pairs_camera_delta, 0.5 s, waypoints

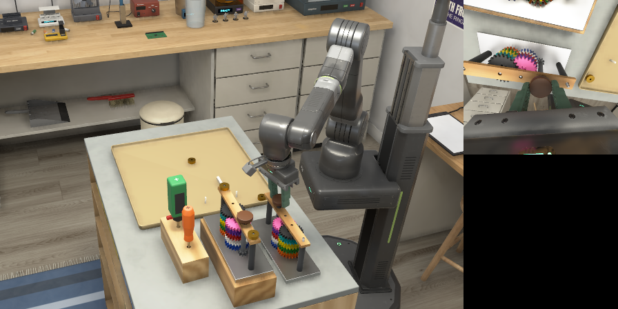R 129 117 1551, 9 78 61, -59 -46 67, 38. Base. Camera 1084, 3 -84 -55

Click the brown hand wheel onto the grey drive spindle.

position x=+1 y=+2 z=+2 rotation rx=-5.0 ry=-3.7 rz=+5.5 grip=-38 | base forward=+0 left=+0 turn_left=+0.0
